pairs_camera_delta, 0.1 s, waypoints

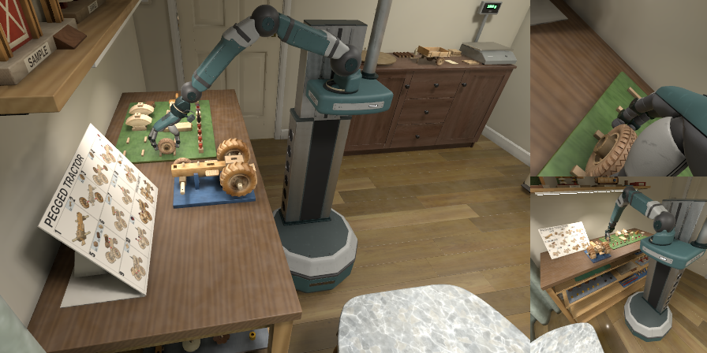R -385 -122 1270, -4 80 60, -98 8 -18, 63, tips 15 8 125, 23 87 126, 6 86 125. Base. Camera 1560, 4 -80 -59

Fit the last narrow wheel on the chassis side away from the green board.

position x=+4 y=-26 z=-20 rotation rx=-0.2 ry=+0.5 rz=-0.1 grip=-13 thumb thumb_x=+0 thumb_y=+16 thumb_z=-1 index index_x=-1 index_y=-8 index_z=+0 middle middle_x=+0 middle_y=-9 middle_z=-1 | base forward=-1 left=+0 turn_left=+0.0
